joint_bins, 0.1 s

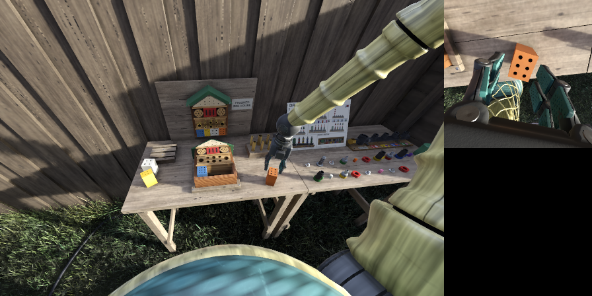R joints 158 29 -9 131 -51 -30 59, 518 -387 127, 0 1 -100, -54 -84 -1, 53. Torso joints 663. Base. Camera 130 -24 668, 72 -20 -67, -27 -96 0

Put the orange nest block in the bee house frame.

128 128 127 128 128 128 128 122 128 128 128 128
